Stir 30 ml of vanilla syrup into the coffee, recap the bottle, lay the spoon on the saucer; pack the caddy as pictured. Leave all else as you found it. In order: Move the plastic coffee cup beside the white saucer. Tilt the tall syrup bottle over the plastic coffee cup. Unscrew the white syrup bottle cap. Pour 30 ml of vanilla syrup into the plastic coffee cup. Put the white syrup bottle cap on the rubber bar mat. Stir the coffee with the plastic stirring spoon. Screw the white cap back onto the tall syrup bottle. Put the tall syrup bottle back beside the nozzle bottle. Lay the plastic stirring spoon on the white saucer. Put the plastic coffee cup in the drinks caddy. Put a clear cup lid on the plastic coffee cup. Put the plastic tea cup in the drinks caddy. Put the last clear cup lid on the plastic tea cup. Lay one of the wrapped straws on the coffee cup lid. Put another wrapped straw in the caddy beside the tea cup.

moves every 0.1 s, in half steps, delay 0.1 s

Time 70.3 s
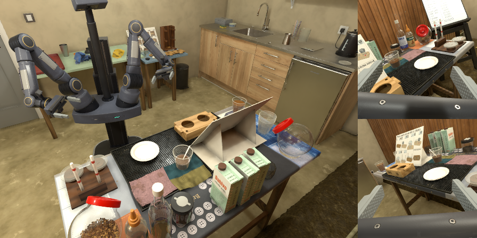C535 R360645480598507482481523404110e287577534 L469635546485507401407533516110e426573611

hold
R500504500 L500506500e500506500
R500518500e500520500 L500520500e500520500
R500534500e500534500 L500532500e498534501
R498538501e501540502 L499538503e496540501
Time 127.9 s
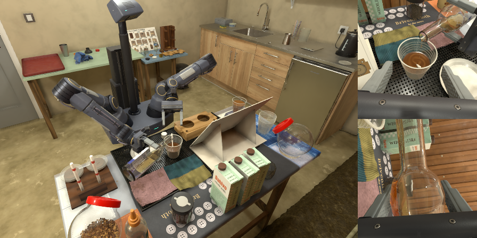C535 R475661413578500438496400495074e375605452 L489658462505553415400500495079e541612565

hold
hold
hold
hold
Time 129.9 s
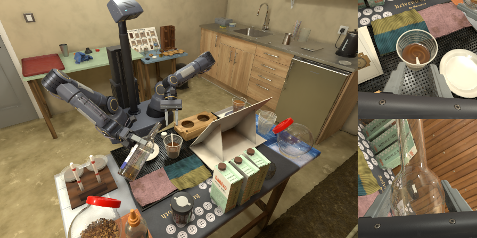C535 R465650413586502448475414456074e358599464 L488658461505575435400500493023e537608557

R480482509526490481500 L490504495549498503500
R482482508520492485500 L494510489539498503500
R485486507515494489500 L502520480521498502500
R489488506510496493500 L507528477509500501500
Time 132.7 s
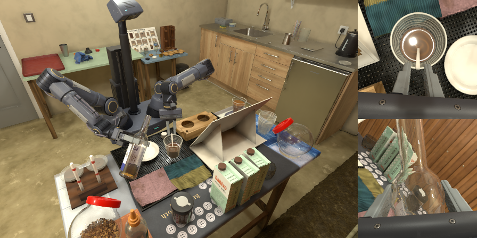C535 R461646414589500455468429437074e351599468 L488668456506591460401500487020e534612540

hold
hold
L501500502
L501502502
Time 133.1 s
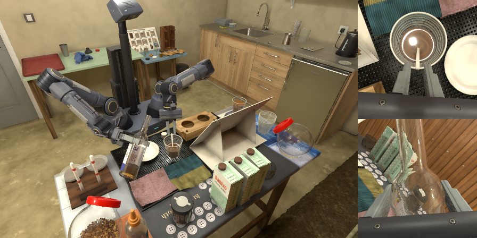C535 R461646414589500455468429437074e351599468 L488668456506591460401500487020e534612540

L501498502
hold
hold
hold
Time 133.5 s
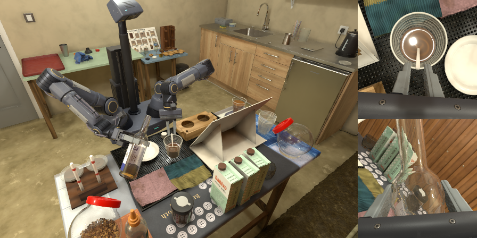C535 R461646414589500455468429437074e351599468 L488668456506591460401500487020e534612540

hold
hold
hold
L499498503
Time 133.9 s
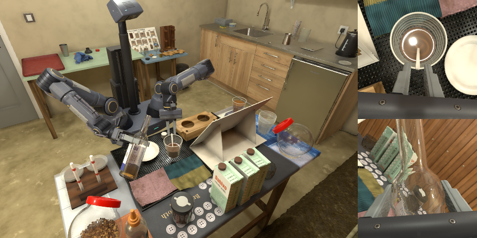C535 R461646414589500455468429437074e351599468 L488668456506591460401500487020e534612540

L499498503498500501480
L499498503
hold
hold
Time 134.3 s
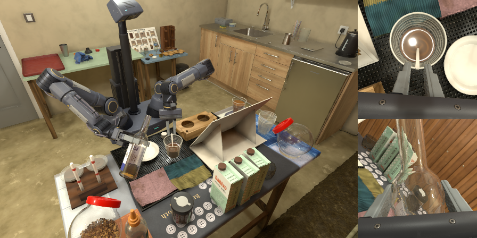C535 R461646414589500455468429437074e351599468 L488668456505591459401500487020e534612540

hold
hold
hold
L499492504
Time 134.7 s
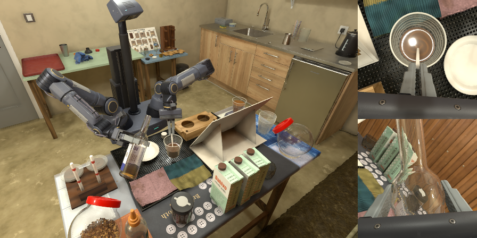C535 R461646414589500455468429437074e351599468 L488668456505591459401500487006e534612540

L499486504502500499500
L503482497511502501500
L505484490520504502500
L504484486524504503500
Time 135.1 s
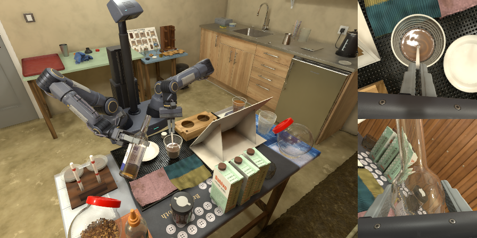C535 R461646414589500455468429437074e351599468 L488665455504594466401500488006e533612537

L504484486524504503500
L503482484526504502500
L504486486524504503500
L501492491515502502500
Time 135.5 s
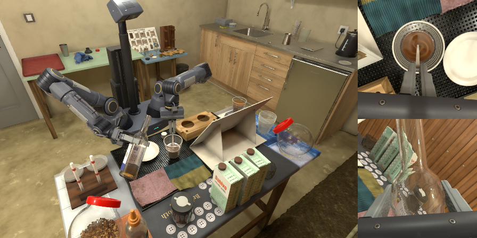C535 R461646414589500455468429437074e351599468 L489662451501599484400500491006e528614527

hold
hold
hold
hold
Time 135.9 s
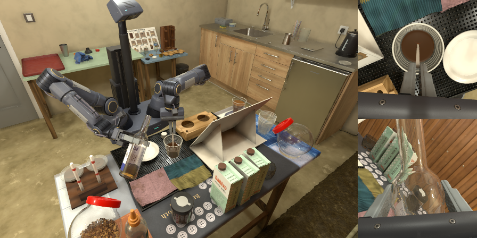C535 R461646414589500455468429437074e351599468 L489662451501599487400500491006e527615526

hold
L510498512499500496500
L517498520500498494500
L508498527505498496500
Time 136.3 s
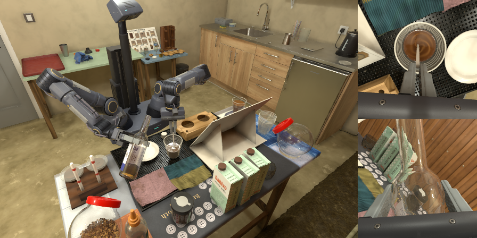C535 R461646414589500455468429437074e351599468 L491662452504599486400502491006e528614527

L494498527510500499500
L481498519508502506500
L475498506500504515500
L480500490492504513500
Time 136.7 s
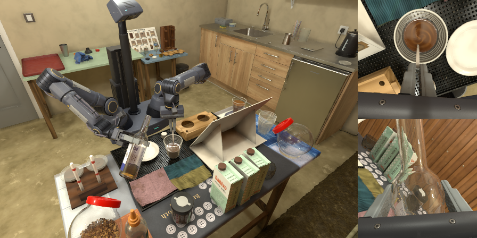C535 R460646414589500455468429437074e351599468 L488661455499600491400498492006e528614528

L491500478485502507500
L505498477486500496500
L519498486490496488500
L524498503498494486500
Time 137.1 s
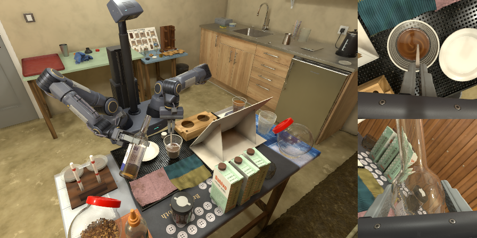C535 R461646414589500455468429437074e351599468 L488662451500598482400499492006e529614528

L522498516507494487500e495496497
L510498526513498494500
L496498526516502503500
L481498519510504512500
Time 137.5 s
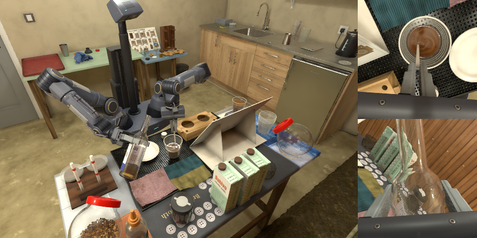C535 R461646414589500455468429437074e351599468 L491661455505599490401504490006e528613528

L474500504500504515500
L480500490491504511500
L491498478487502506500
L505498477487498498500
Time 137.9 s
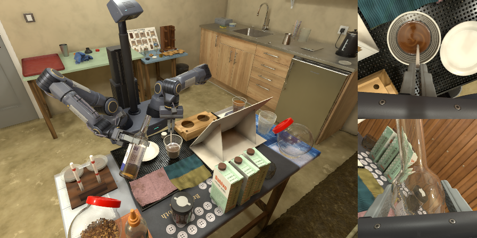C535 R461646414589500455468429437074e351599468 L487662453497599486400496493006e529615527

L519498486488496489500
L524498503498496486500
L522498516508496487500
L510498524513498494500
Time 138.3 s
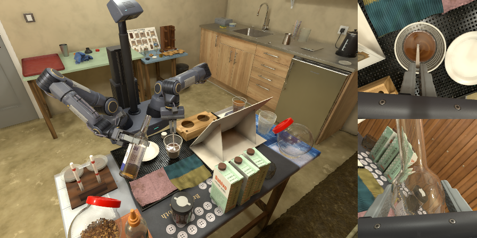C535 R461646414589500455468429437074e351599468 L491661452505599484401504490006e528613528

L494498527514500504500
L481498519510502512500
L475500506502504514500
L480500490491504511500
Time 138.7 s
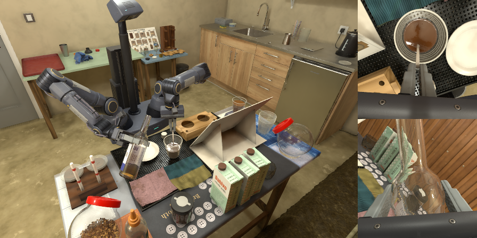C535 R461646414589500455468429437074e351599468 L488662455499600491400499492006e528614527

L491498478485502507500
L505498477485500498500
L519498486488496489500
L524498503500494485500
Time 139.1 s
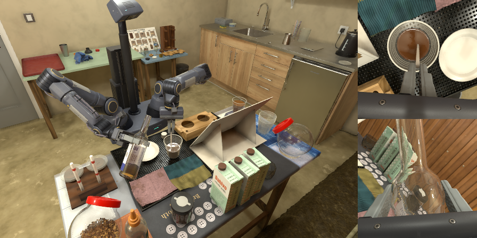C535 R461646414589500455468429437074e351599468 L488662451500598482400499492006e529613528

L522498516508496487500
L510498524513498494500e498502492
L494498527514500504500
L481500519510504512500
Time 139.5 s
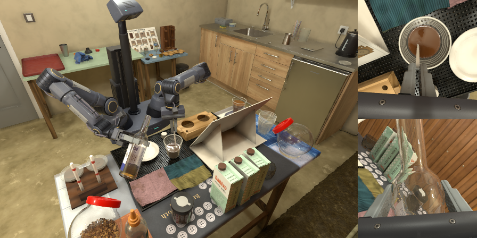C535 R460646414589500455468429437074e351599468 L490661455505599490401504490006e528613528

L474500504502506514500
L480498490492504513500
L491498478485502507500
L506498479484498497500
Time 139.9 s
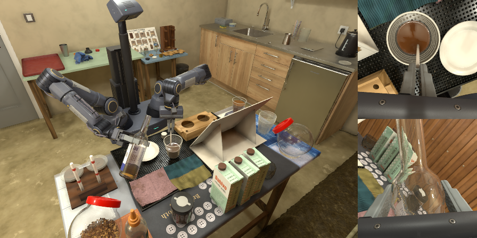C535 R461646414589500455468429437074e351599468 L487662453496599486400495493006e529615527

L517498486490496488500
L526498502498494486500
L524498516507496487500
L510498526513498494500
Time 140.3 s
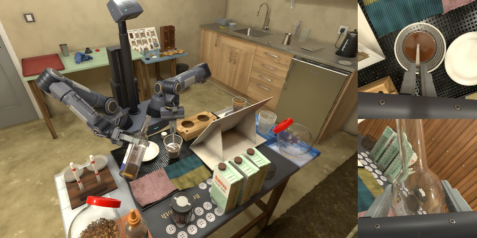C535 R461646414589500455468429437074e351599468 L491662452505599484401504490006e528613528

L494498527516500503500
L481500519510502512500
L474500504502506514500
L480498490493504513500
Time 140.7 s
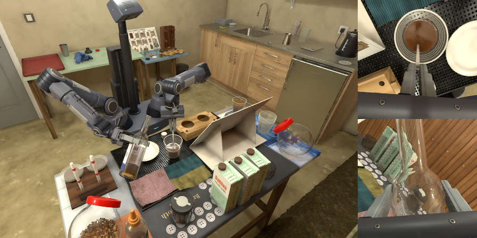C535 R461646414589500455468429437074e351599468 L488662455499600491400499492006e528614527

L489498478485502507500
L506498479484498497500
L519498486488496489500
L523498501498496486500
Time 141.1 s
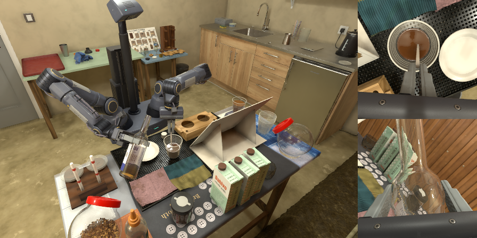C535 R461646414589500455468429437074e351599468 L488661451500598482400499492006e529613528

L522498516508496487500
L510498526515498493500
L496500528516500503500
L481500519510502512500
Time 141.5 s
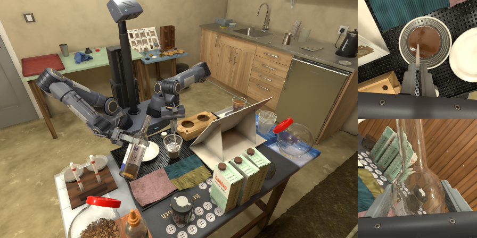C535 R460646414589500455468429437074e351599468 L490662455505599490401504490006e527612528

L474498504500504515500
L479498488492504509500e506514494
L490498480488502502500
L506498479492498496500
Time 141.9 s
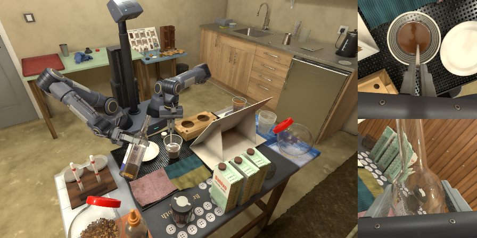C535 R461646414589500455468429437074e351599468 L486661453498599487400497493006e528614527

L517500488496498495500
L516506503488498495500
L505512517474498496500
L498514526467500496500
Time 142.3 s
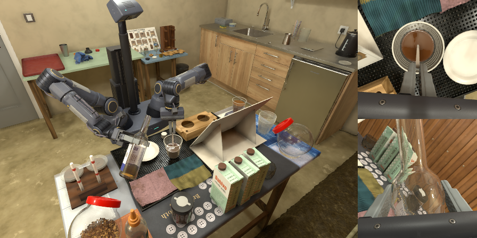C535 R461646414589500455468429437074e351599468 L489663453502597477400500491006e530613532

L500514525470506497500
L510512518479528500500
L518506509490546501500
L516506503496534501500
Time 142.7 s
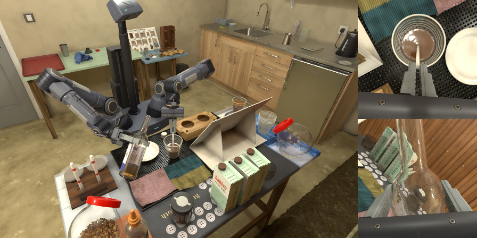C535 R461646414589500455468429437074e351599468 L491666456497592461400501509006e537614543

L504506501496514501500
L498506501
L499504503498500501515e506510500
L501502502
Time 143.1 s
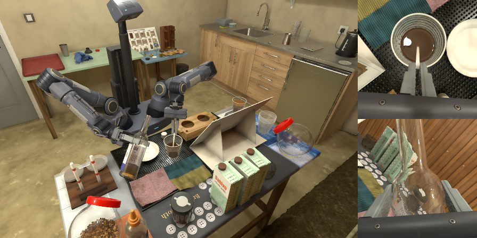C535 R461646414589500455468429437074e351599468 L491667456494591460401500516006e539617544

hold
hold
hold
hold
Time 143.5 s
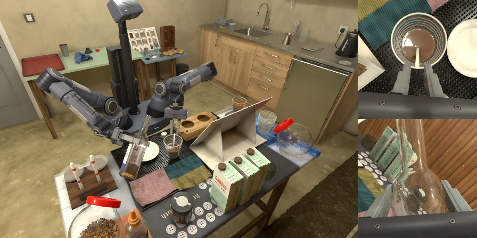C535 R461646414589500455468429437074e351599468 L491667456494591460401500515021e540617544

hold
hold
hold
hold
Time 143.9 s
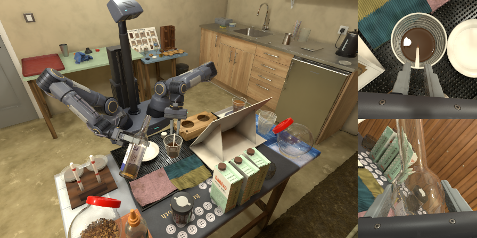C535 R461646414589500455468429437074e351599468 L491667456494591460401500515021e540617544

L502480512
L500464521500496500505
L491470532507486502500
L482490537516474503515
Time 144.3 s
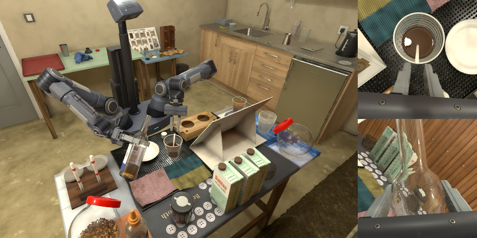C535 R461646414589500455468429437074e351599468 L491662460495592462401499511025e538613546

L473506542520464504500
L466516546525458505510
L463520549527454506500
L463522549527454506506e477488474
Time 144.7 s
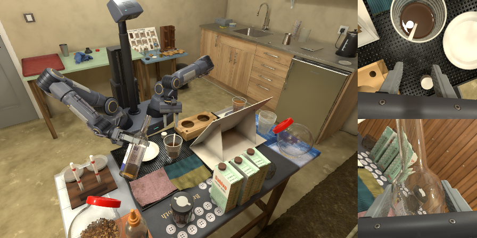C535 R461646414589500455468429437074e351599468 L484665469501597477402496480046e532607544

L462522552527454506500
L465522549525456507500
L472530538520466504500
L479542527516474503500
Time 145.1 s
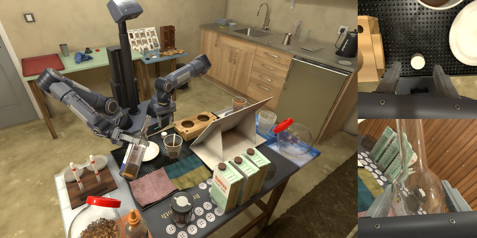C535 R460646414589500455468429437074e351599468 L477671478501600495413499451052e528606539

L486544517
L495538506503496501500
L501524502
L501508502
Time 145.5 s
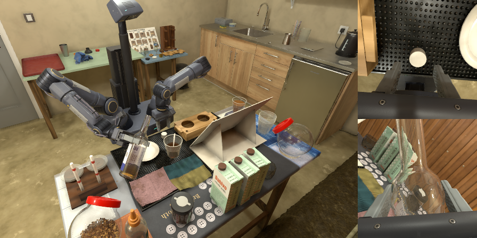C535 R461646414589500455468429437074e351599468 L476679480500600500416500445052e529608536

hold
hold
hold
hold
